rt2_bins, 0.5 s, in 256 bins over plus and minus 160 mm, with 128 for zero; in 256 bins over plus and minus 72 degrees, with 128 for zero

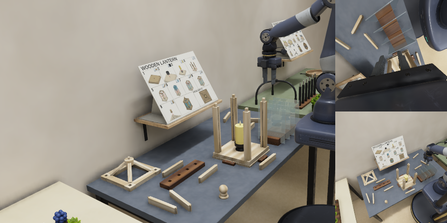R 354 1 1029, 0 0 -100, -98 21 0, 37. Base. Camera -384 1561 1462, 65 -70 -31, -75 -65 -9

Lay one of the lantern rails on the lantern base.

0 144 112 110 128 128 116 166 128 128 128
